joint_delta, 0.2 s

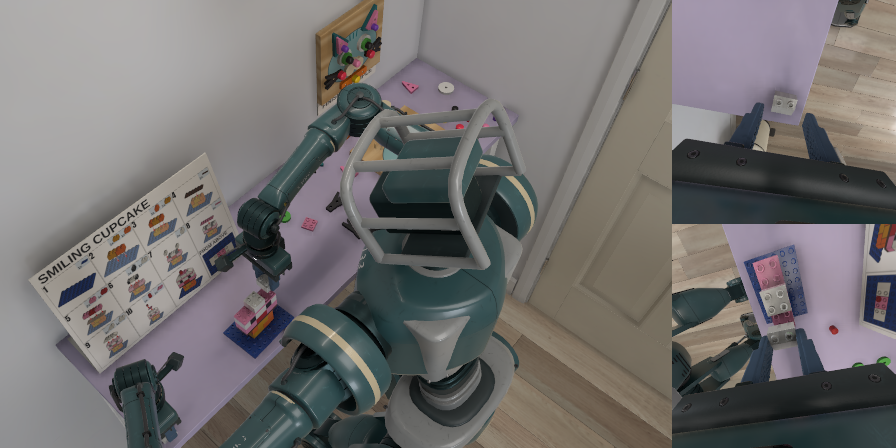R joints 99 -2 -98 97 -83 81 7, 339 98 147, 0 0 -100, 100 0 0, 30. L joints 52 95 -74 120 81 -70 -64, 304 432 50, -1 0 -100, -100 2 1, 50. Torso joints 382. Base. Camera -244 543 1322, 39 -44 -81, -74 -67 0

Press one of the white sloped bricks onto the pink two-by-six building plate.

R493491500488497497471470 B500500500
